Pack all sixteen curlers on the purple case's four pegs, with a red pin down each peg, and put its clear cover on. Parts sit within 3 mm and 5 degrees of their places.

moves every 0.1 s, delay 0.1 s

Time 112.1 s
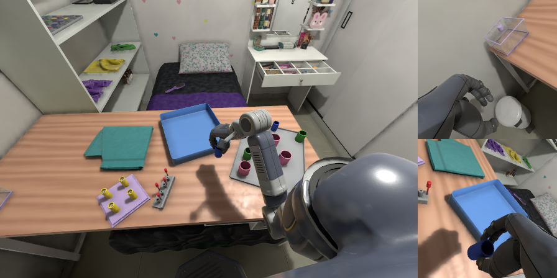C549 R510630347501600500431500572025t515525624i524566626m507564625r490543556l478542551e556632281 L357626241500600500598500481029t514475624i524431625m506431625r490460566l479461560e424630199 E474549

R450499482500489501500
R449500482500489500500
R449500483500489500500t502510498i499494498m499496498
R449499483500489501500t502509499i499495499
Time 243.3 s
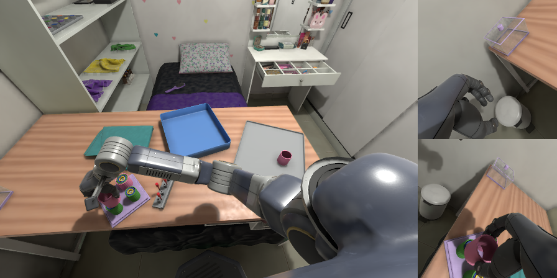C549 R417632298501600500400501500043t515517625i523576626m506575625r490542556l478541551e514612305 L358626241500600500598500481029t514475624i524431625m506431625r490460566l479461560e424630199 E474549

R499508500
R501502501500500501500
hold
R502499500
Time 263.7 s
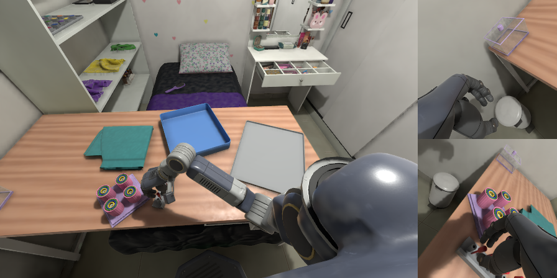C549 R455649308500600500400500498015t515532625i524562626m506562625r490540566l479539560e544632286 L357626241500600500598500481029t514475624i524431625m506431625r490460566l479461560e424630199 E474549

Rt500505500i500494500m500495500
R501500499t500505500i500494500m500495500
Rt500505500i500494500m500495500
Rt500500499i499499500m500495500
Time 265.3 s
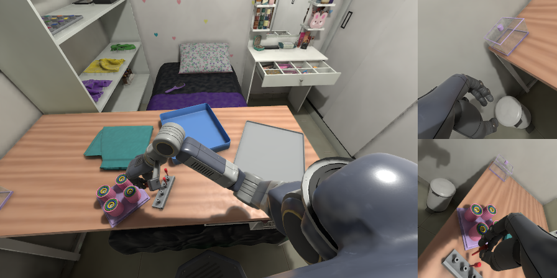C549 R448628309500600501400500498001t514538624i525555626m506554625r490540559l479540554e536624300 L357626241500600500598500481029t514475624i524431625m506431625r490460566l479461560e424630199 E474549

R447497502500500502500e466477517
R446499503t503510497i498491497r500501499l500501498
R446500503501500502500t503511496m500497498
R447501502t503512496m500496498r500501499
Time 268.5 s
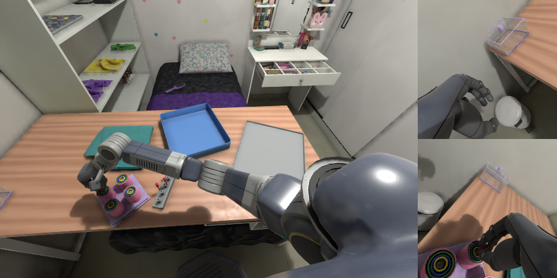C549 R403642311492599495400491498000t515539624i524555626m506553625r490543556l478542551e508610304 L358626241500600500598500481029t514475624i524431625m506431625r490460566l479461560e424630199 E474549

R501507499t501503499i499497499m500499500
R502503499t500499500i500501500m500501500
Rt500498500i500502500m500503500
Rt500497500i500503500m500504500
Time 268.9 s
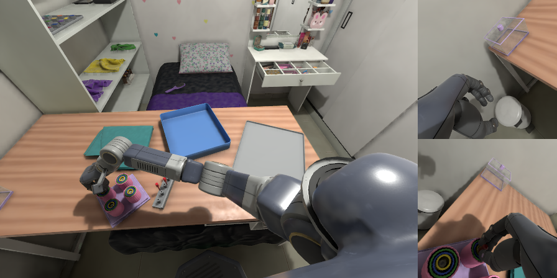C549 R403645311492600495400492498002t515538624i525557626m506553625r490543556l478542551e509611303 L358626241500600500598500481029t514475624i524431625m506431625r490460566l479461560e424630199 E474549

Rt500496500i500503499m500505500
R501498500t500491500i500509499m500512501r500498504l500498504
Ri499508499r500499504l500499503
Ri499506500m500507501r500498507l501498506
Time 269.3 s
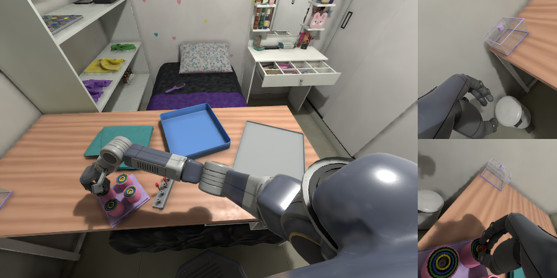C549 R403645311492600495400491498016t515532624i525563626m506562625r490542558l478541552e509611303 L358626241500600500598500481029t514475624i524431625m506431625r490460566l479461560e424630199 E474549

Ri499501500l501499503
Rr500500504
R501498499r500500502l500500502
R502494499r500500502
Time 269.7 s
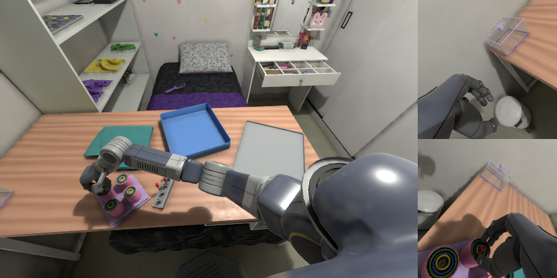C549 R403645311492600495400491498023t515528624i524566625m506566626r490541563l478540556e509611303 L358626241500600500598500481029t514475624i524431625m506431625r490460566l479461560e424630199 E474549

R505488500r500500502
R513484502r500500502l500500502
R523483503e516504507
R536489504501501499500l501500501e526511505
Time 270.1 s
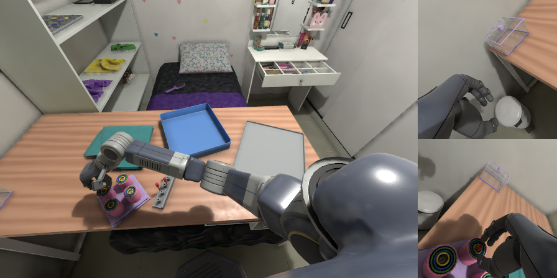C549 R407640312491600495400491498023t515528624i524566625m506566626r490541566l478540559e510611304 L358626241500600500598500481029t514475624i524431625m506431625r490460566l479461560e424630199 E474549

R546496505501502498500e532517500
R550500506501502497500e533519496
R551500506501503496500l500499500e532517494
R551500506501503496500
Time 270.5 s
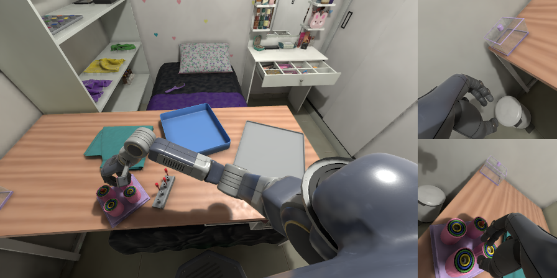C549 R426638314494600498400494501023t515528624i524566625m506566626r490541566l479540559e523618304 L358626241500600500598500481029t514475624i524431625m506431625r490460566l479461560e424630199 E474549

R550501506501503497500
R546504506501502497500
R539507505501502496500
R526510503
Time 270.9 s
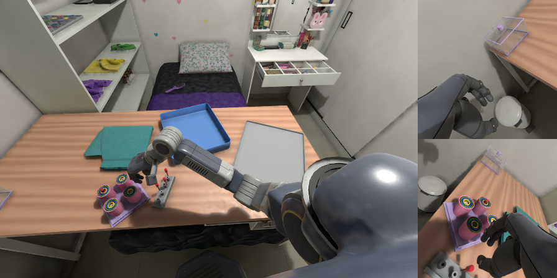C549 R446639317498600500400498505023t515528624i524566625m506566626r490541566l478539559e536625299 L357626241500600500598500481029t514475624i524431625m506431625r490460566l479461560e424630199 E474549

R513511501
hold
R501502499
hold
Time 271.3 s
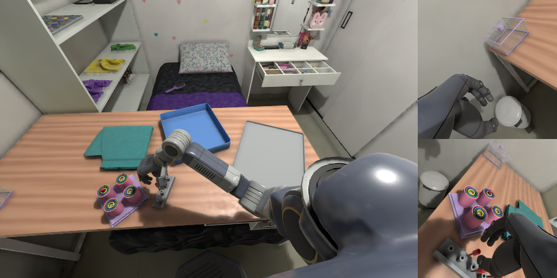C549 R451642318500600500400500506023t515528624i524566625m506566626r490541566l478539559e540628294 L357626241500600500598500481029t514475624i524431625m506431625r490460566l479461560e424630199 E474549

hold
R501506500
R501512501
R502514500
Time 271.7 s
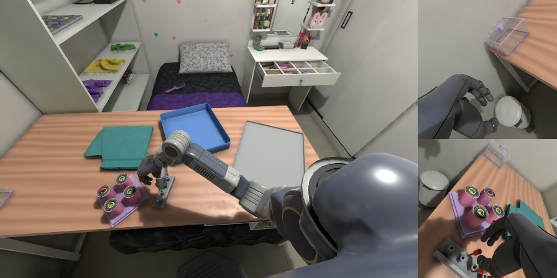C549 R451644318500600500400500506023t515528624i524566625m506566626r490541566l478539559e541628294 L357626241500600500598500481029t514475624i524431625m506431625r490460566l479461560e424630199 E474549

R502513500t500503500i500496500m500495500
R501509500t500504500i500495500
R501504499t500504500i500495500m500494500
Rt500504500i500495500m500494500
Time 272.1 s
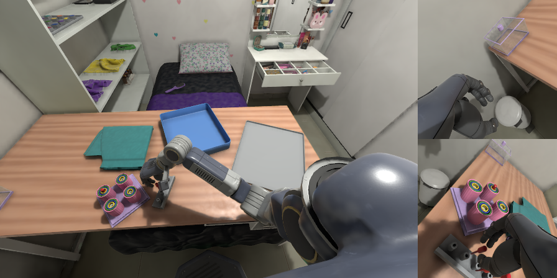C549 R451649318500600500400500506017t515530624i524562625m506562626r490541566l478539559e542629291 L357626241500600500598500481029t514475624i524431625m506431625r490460566l479461560e424630199 E474549

Rt500503500i500495500m500494500
Rt500503500i500495500m500494500
Rt500504501i500494500m500494500
Ri500494500m500494500
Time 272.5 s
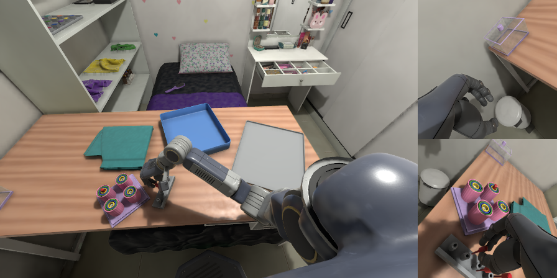C549 R451649318500600500400500506007t515534624i524557626m506555626r490541566l478539559e542629291 L357626241500600500598500481029t514475624i524431625m506431625r490460566l479461560e424630199 E474549

Rt500501500i500497500m500498500
Rt501505498i499498499m500499499r500500499
Rt501510496i499497498m500498497r500500497l501501498
Rt502513495i498495497m500496497
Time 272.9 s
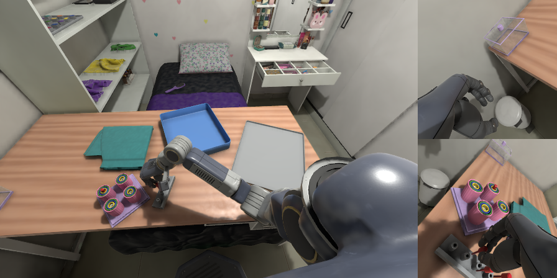C549 R451649318500600500400500506004t515535625i524555626m506552626r490541566l478539559e542629291 L357626241500600500598500481029t514475624i524431625m506431625r490460566l479461560e424630199 E474549

Rt501511496r500500497l501501497
R501496500i498492497m500495498r500500497
R501491500l500500498
R501480499r500500497l500500498
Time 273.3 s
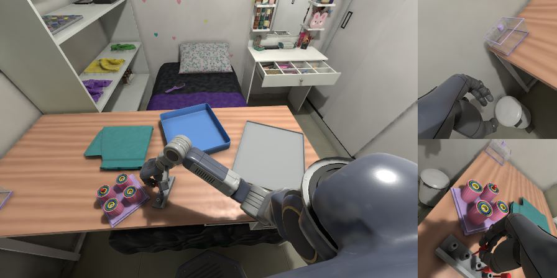C549 R451648318500600500400500506001t515537624i524556626m507552625r490541562l479540556e542629291 L357626241500600500598500481029t514475624i524431625m506431625r490460566l479461560e424630199 E474549

R501467499l500500498
R497460501t502510497i498491497m499500500r500500497l500501498
R490459502m500502502l500501498
R478467504i498490497r500501497l500501498
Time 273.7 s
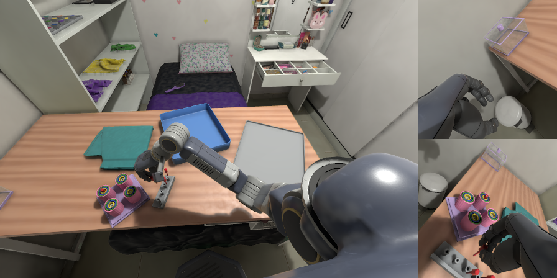C549 R450634318500600500400500506000t514539623i524556626m506547623r490541559l479540553e538626298 L357626241500600500598500481029t514475624i524431625m506431625r490460566l479461560e424630199 E474549

R464480505500500501500e473476525
R455490507499500502500
R452497508498500504500t502507498m500501500r500501499l500501499
R454502507498500505500
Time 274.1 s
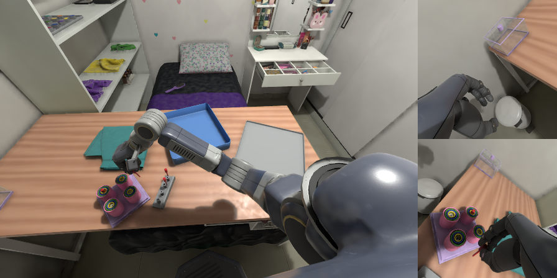C549 R433626321498600498400498506000t515540623i525556626m506548624r490541557l478541552e527616308 L357626241500600500598500481029t514475624i524431625m506431625r490460566l479461560e424630199 E474549

R459508507499501505500
R470511505499501504500i497490496m500501501r499501499
R485513503
R496511501500500502500
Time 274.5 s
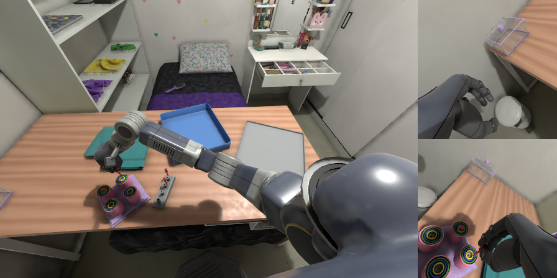C549 R417630324493600496400494507000t515539623i525555626m506548624r490542556l478542551e517610309 L358626241500600500598500481029t514475624i524431625m506431625r490460566l479461560e424630199 E474549

Rt502506498i497491496m501502501
Rt502504499i497492497m501503501
hold
hold
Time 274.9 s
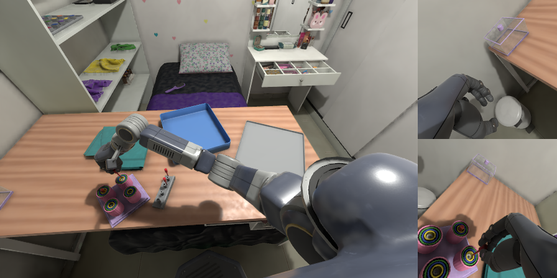C549 R416632324492600496401492507000t515539623i525556626m506549624r489543556l478542551e516611309 L358626241500600500598500481029t514475624i524431625m506431625r490460566l479461560e424630199 E474549

R501501500
R501503499
R502504498t502505499
R502505498
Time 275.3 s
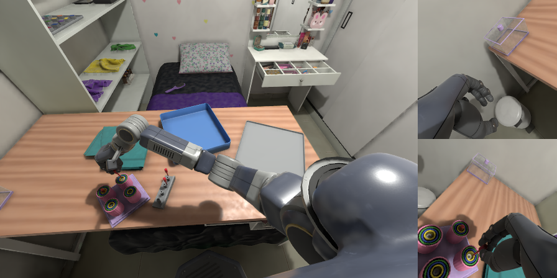C549 R416633324492600496401492507000t515539623i525556626m506549624r489543556l478542551e516611308 L358626241500600500598500481029t514475624i524431625m506431625r490460566l479461560e424630199 E474549

R501506499t502505498
R501508500i497490496
R502509500t502506498
R502510500
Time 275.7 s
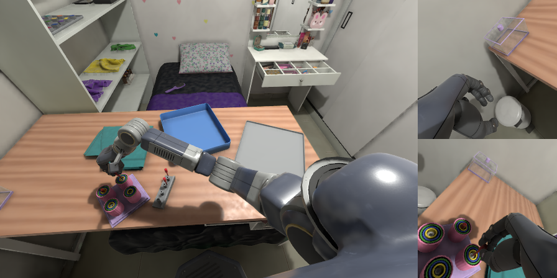C549 R416636324492600496400492507000t515539623i524556626m506549624r489543556l478542551e517612307 L358626241500600500598500481029t514475624i524431625m506431625r490460566l479461560e424630199 E474549

R502513500499500501500
R502515501497500501500
R502514502i497489496
R501510501499500501500t501505498i498492497m500502501
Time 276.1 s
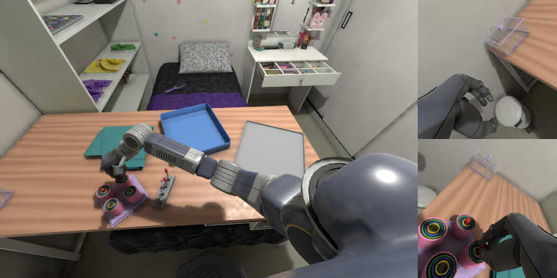C549 R416642324491599493401492507000t515540623i524557626m506549624r489543556l478542551e518614306 L358626241500600500598500481029t514475624i524431625m506431625r490460566l479461560e424630199 E474549

R501506500t500502499i499497499m500501500
R502503500t500499500i500501500
Rt500498500i500502500m500503500
Rt500496500i500503499m500504500
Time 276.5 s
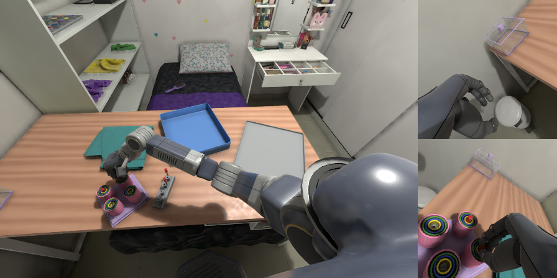C549 R416645324491599493401491507000t515539623i525559627m506549623r489543556l478542551e519615305 L358626241500600500598500481029t514475624i524431625m506431625r490460566l479461560e424630199 E474549

R501498499t500495500i499503499m500506500
Rt500490501i499509499m500514501r500500503l501498503
Rt500493501m501518502r500499504l500499503
Rt500495501m500515502r501498507l500499504
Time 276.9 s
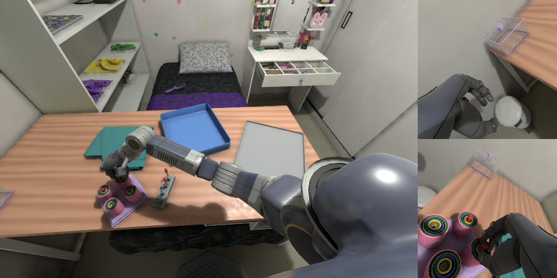C549 R416645324491599493401491507015t515532624i524565626m506558623r489542557l478541552e519615305 L358626241500600500598500481029t514475624i524431625m506431625r490460566l479461560e424630199 E474549

Ri499500500m500505502r500499504l500499502
Rt500499500i500498500m500499501r500501504l501498504
Rt500499500r500500502
R502493500r500500502l501499503
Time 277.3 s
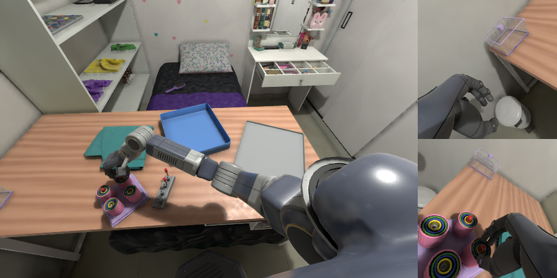C549 R416645324491599493401491507023t515529624i524567625m506567626r490542563l478539557e519615305 L358626241500600500598500481029t514475624i524431625m506431625r490460566l479461560e424630199 E474549

R505487500i500499500
R515483500r500499501l500500502
R527484499r500499501
R541490499501500498500e526511499
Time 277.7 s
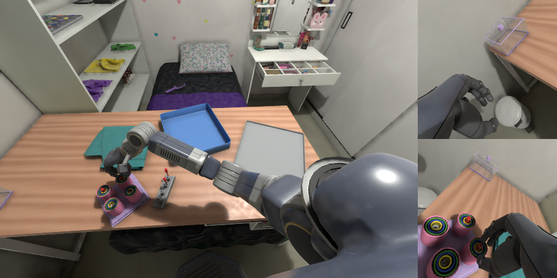C549 R421640324491599493401491507023t515528624i524566625m506566625r490541565l479539559e520615306 L358626241500600500598500481029t514475624i524431625m506431625r490460566l479461560e424630199 E474549

R550497499502500496500r500500501
R554500499503500496500
R554500499503500496500
R550503499503499495500
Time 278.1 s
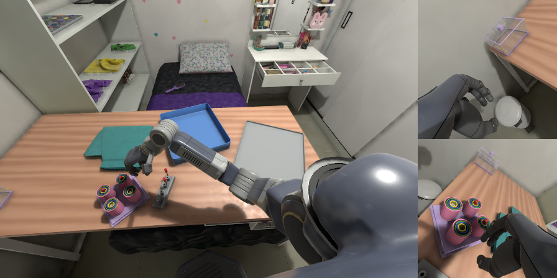C549 R441638324495600497400495507023t515528624i524566625m506566625r490540566l478539560e533622302 L357626241500600500598500481029t514475624i524431625m506431625r490460566l479461560e424630199 E474549

R543506498503499496500
R528510499502500497500
R514511499
R505507499
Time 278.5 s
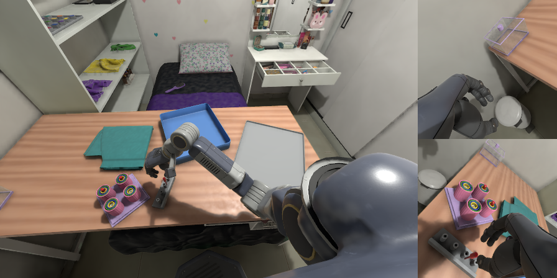C549 R457641324499600500400499507023t515528624i524566625m506566625r490540566l478539560e542628294 L357626241500600500598500481029t514475624i524431625m506431625r490460566l479461560e424630199 E474549

hold
R501500500
hold
R502501499
R502506500
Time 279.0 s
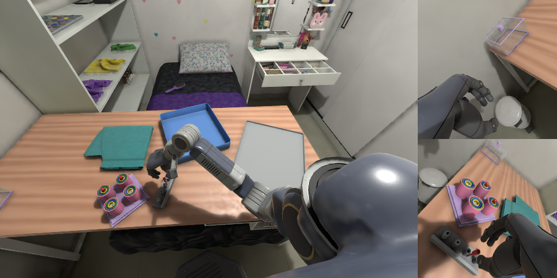C549 R457642324500600500400500507023t515528624i524566625m506566625r490540566l478539560e543628293 L357626241500600500598500481029t514475624i524431625m506431625r490460566l479461560e424630199 E474549

R502512500
R501514500
R501513500t500504500i500496500m500495500
R501509499t500505500i500495500
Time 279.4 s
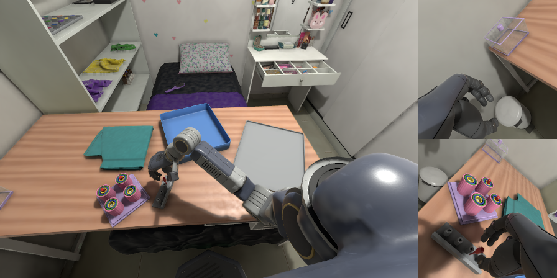C549 R458647324500600500400500507023t515528624i524566625m506566625r490540566l478539560e544629291 L357626241500600500598500481029t514475624i524431625m506431625r490460566l479461560e424630199 E474549

R501504499i500495500m500494500
R501501500t500504500i500495500m500494500
Rt500504500i500495500m500494500
Rt500504500i500495500m500494500
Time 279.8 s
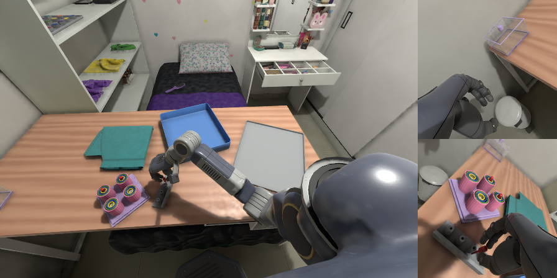C549 R457650324500600500400500507012t515533624i524560626m506559626r490540566l478539560e544630289 L357626241500600500598500481029t514475624i524431625m506431625r490460566l479461560e424630199 E474549

Rt500504500i500494500m500494500
Rt500501500i500497500m500497500
Rt500504499i499497499m500499499r500500499l501500499
Rt501509497i499496498m500498498r500500497l501500497
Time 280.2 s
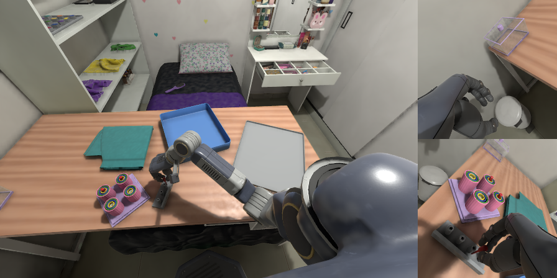C549 R458649324500600500400500507004t515535625i524556626m506553626r490540566l478539560e544630289 L357626241500600500598500481029t514475624i524431625m506431625r490460566l479461560e424630199 E474549

Rt502511496m500497497
R501499499t502509497i499495498m500496498r500500497
R501493499i498493498m500497499r500500497l501501497
R501485499t501506499
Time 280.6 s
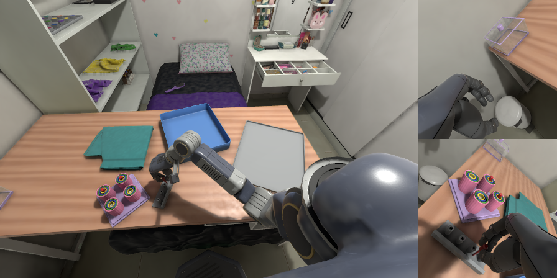C549 R458649324500600500400500507001t515538624i525557626m507551624r490540563l479539557e544630289 L357626241500600500598500481029t514475624i524431625m506431625r490460566l479461560e424630199 E474549

R501472500m499499500r500500497
R500462499r500500497l500500498
R494459495
R485462490e485482528
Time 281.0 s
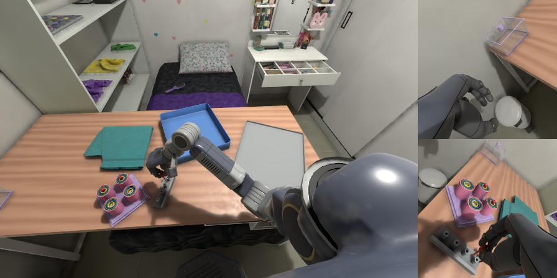C549 R457638324500600500400500507001t514537624i524556626m506551624r490540560l479540554e542627295 L357626241500600500598500481029t514475624i524431625m506431625r490460566l479461560e424630199 E474549

R473474482499499500500t503507497r500501498l500501498
R463487476499498501500
R457496473498498502500
R456499472498497503500
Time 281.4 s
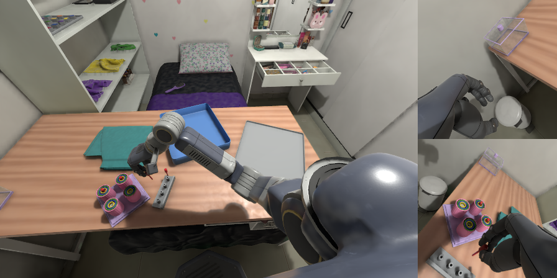C549 R446627317499600499400499505001t514538624i524556626m506551624r490541557l479540552e533621304 L357626241500600500598500481029t514475624i524431625m506431625r490460566l479461560e424630199 E474549

R456499471498497504500t502509498i498492497r499501499l500501499
R458500472498497504500t503510497i498491496
R462505475498497504500t503511497
R468509479498497504500r500501499
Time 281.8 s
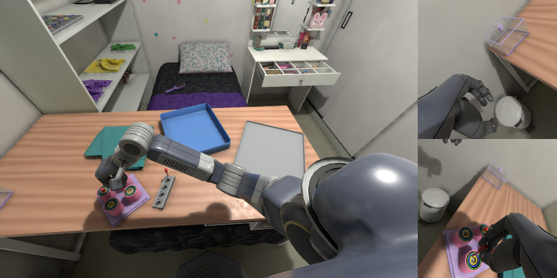C549 R426627305496600496400496501001t514538624i524556626m506551624r490542556l478541551e521616305 L357626241500600500598500481029t514475624i524431625m506431625r490460566l479461560e424630199 E474549

R480512487
R492512494499499502500
R499508498
hold
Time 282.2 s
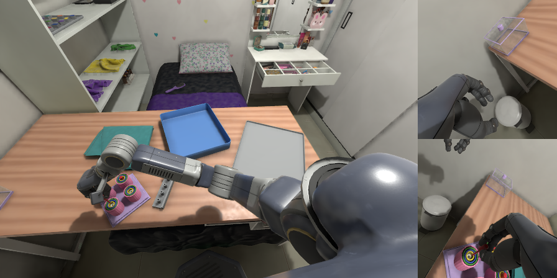C549 R416632298493600493400492498000t515539624i524557626m506551624r490542556l478542551e516616303 L358626241500600500598500481029t514475624i524431625m506431625r490460566l479461560e424630199 E474549

hold
hold
R502501500
R502502501501500501500t503509497i498489496r500501500
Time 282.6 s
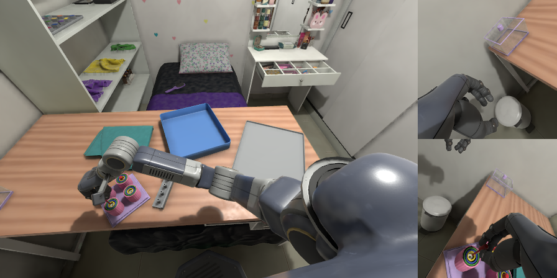C549 R416633298492599493400492498000t515539624i524557626m506551624r490543556l478542551e516616302 L358626241500600500598500481029t514475624i524431625m506431625r490460566l479461560e424630199 E474549

R501503501
R501502501501500501500
R501501500501500501500
hold
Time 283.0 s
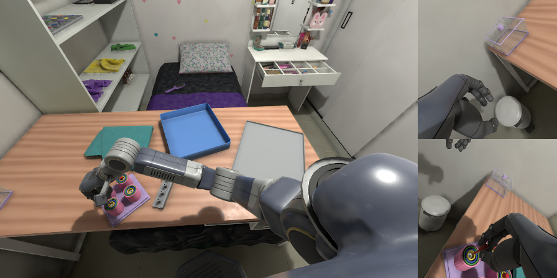C549 R416634299491599494400491497000t514539624i525555626m506551624r490543556l478542551e517617302 L358626241500600500598500481029t514475624i524431625m506431625r490460566l479461560e424630199 E474549

hold
R502502499
R502506499
R502509499
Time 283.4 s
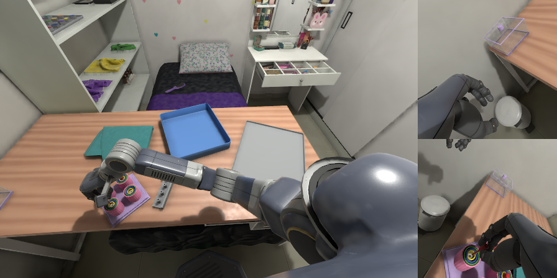C549 R416635299490599495401490497000t514539624i525555625m506551624r490543556l478542551e517617301 L358626241500600500598500481029t514475624i524431625m506431625r490460566l479461560e424630199 E474549

R502511499
R501514499t505510497i496490496
R501516499
R501515499501500500500
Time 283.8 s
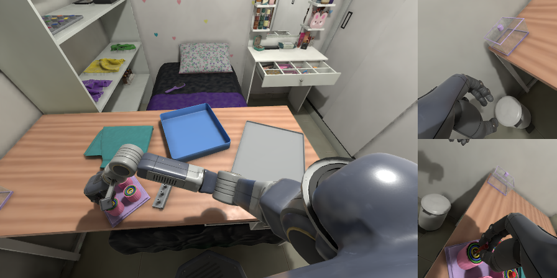C549 R416640299491599495400490497000t514539624i524556626m506551624r490543556l478542551e519619300 L358626241500600500598500481029t514475624i524431625m506431625r490460566l479461560e424630199 E474549

R501512499t504507498i498493497
R501507500t501503499i500497499
R501503500t500499500i501500500m500501500
Rt500498500i500501500m500503500
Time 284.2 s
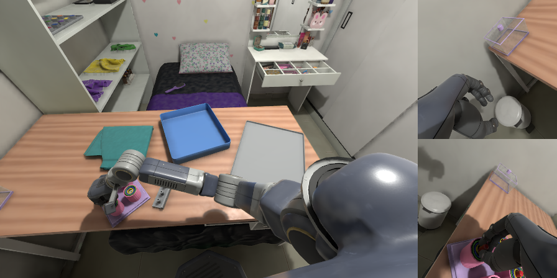C549 R416645299491599496400491497001t514538624i524557626m506550624r490543556l478542551e520621298 L358626241500600500598500481029t514475624i524431625m506431625r490460566l479461560e424630199 E474549

Rt500497500i500503500m500504500
Rt500496500i500504500m500505501
Rt500492500i500509499m500514501r500498503l500499504
Rt501493500i500509499m501516501r500499503l500499503
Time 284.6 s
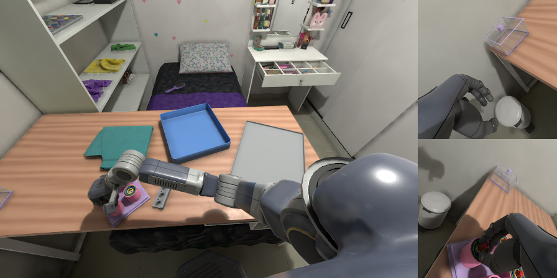C549 R416645299491599495400491497008t514534624i525561626m506554624r490543556l478542551e520621298 L358626241500600500598500481029t514475624i524431625m506431625r490460566l479461560e424630199 E474549

Ri499505499m501511500r500498506l501498506
Ri499501500m501503500r500499504l500499503
Ri499498500l500500503
R502498500r500500502l500500502
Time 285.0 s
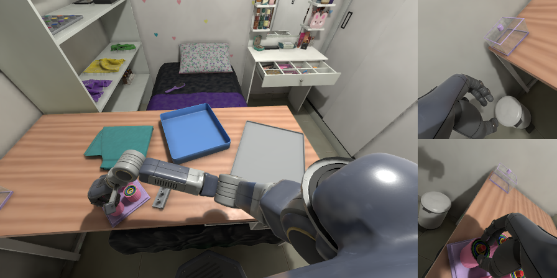C549 R416645299491599495400491497024t515528624i524567625m507567625r490541562l478539556e520621298 L358626241500600500598500481029t514475624i524431625m506431625r490460566l479461560e424630199 E474549

R503492500r500500502
R505487502r500500502l501500502e499495507
R512484509r500500502
R521484518l501500501
